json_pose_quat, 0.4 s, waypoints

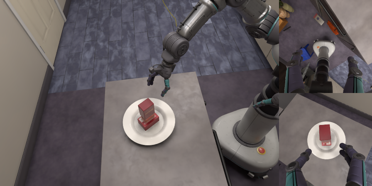R 442 -343 938, 49 -9 -86, -18 -98 0, 54, tips 0 -33 96, 8 32 97, -8 33 97. L 325 -1 960, 0 0 -100, 0 -100 0, 83, tips 0 50 96, 8 -49 97, -8 -49 97. Camera 758 -51 1524, -37 -45 -81, -66 74 -11
{"right": {"position": [0.442, -0.343, 0.938], "rotation": [0.024, 0.962, -0.088, 0.259], "gripper": 0.054, "thumb": [0.000, -0.033, 0.096], "index": [0.008, 0.032, 0.097], "middle": [-0.008, 0.033, 0.097]}, "left": {"position": [0.325, -0.001, 0.960], "rotation": [0.000, 1.000, 0.000, 0.000], "gripper": 0.083, "thumb": [0.000, 0.050, 0.096], "index": [0.008, -0.049, 0.097], "middle": [-0.008, -0.049, 0.097]}}

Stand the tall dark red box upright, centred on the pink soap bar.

{"right": {"position": [0.436, -0.342, 0.946], "rotation": [0.024, 0.962, -0.088, 0.257], "gripper": 0.055, "index": [0.008, 0.033, 0.097]}, "left": {"position": [0.326, -0.001, 0.960]}}
